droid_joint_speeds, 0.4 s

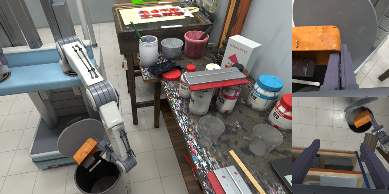R joints -36 0 90 0 89 36, 545 10 1008, 0 0 -100, 0 100 0, 80. L joints 23 90 70 13 89 26, 522 227 508, -75 -56 -35, -66 67 34, 2. Torso joints 491. Camera 1087 389 1285, -73 12 -67, 18 98 -2

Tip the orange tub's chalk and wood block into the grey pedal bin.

[0.00, 0.00, 0.00, 0.00, 0.00, 0.00, 0.00, 0.12, 0.42, -0.55, 0.27, 0.59, 0.07, 1.00, 0.000]
